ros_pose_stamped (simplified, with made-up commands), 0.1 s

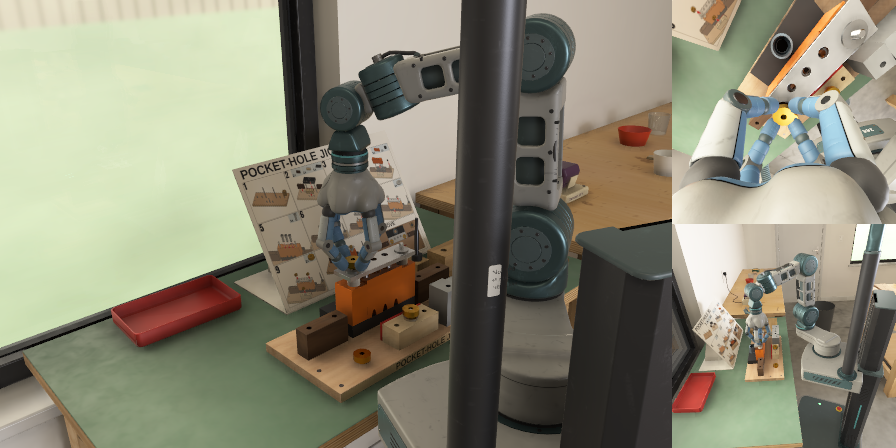R 397 137 145, 0 0 -100, -95 -30 0, 25, tips 0 -22 156, 22 0 157, 0 21 157, -22 0 157. Base. Camera -545 454 609, 89 -27 -37, -31 -95 -4
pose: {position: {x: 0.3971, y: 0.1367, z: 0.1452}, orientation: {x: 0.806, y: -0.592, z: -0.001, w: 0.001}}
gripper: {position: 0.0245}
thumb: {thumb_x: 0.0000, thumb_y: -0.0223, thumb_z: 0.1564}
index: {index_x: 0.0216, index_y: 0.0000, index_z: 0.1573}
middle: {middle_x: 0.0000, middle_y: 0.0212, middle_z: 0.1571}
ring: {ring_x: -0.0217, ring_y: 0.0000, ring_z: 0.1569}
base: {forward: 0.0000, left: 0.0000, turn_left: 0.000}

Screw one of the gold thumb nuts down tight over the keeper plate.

pose: {position: {x: 0.3971, y: 0.1367, z: 0.1451}, orientation: {x: 0.656, y: -0.754, z: -0.001, w: 0.001}}
gripper: {position: 0.0097}
thumb: {thumb_x: 0.0000, thumb_y: -0.0141, thumb_z: 0.1529}
index: {index_x: 0.0065, index_y: -0.0005, index_z: 0.1499}
middle: {middle_x: 0.0000, middle_y: 0.0080, middle_z: 0.1511}
ring: {ring_x: -0.0077, ring_y: 0.0000, ring_z: 0.1506}
